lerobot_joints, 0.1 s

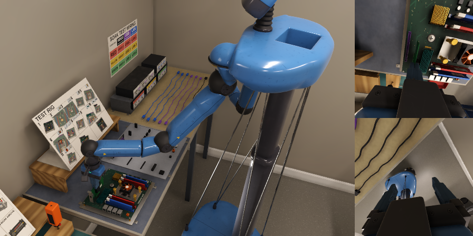R joints 35 0 114 0 -113 -18, 360 -411 96, 0 0 -100, -29 -96 0, 94. L joints 45 33 64 0 -97 -121, 466 606 85, 0 0 -100, -97 -25 0, 0. Torso joints 831. Base. Camera -344 1247 1178, 42 -70 -58, -83 -55 5
{"right_j1.pos": 35.1, "right_j2.pos": -0.3, "right_j3.pos": 113.8, "right_j4.pos": 0.3, "right_j5.pos": -113.5, "right_j6.pos": -18.0, "right_grip.pos": 100, "left_j1.pos": 45.3, "left_j2.pos": 33.2, "left_j3.pos": 64.0, "left_j4.pos": -0.1, "left_j5.pos": -97.3, "left_j6.pos": -121.0, "left_grip.pos": 0, "t1.pos": 831.4, "forward.pos": 0.0, "left.pos": 0.0, "turn_left.pos": 0.0}

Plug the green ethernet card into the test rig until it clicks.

{"right_j1.pos": 35.1, "right_j2.pos": -0.3, "right_j3.pos": 113.7, "right_j4.pos": 0.3, "right_j5.pos": -113.4, "right_j6.pos": -18.0, "right_grip.pos": 100, "left_j1.pos": 45.3, "left_j2.pos": 33.3, "left_j3.pos": 64.1, "left_j4.pos": -0.1, "left_j5.pos": -97.5, "left_j6.pos": -121.3, "left_grip.pos": 13, "t1.pos": 831.5, "forward.pos": 0.0, "left.pos": -0.1, "turn_left.pos": 0.0}
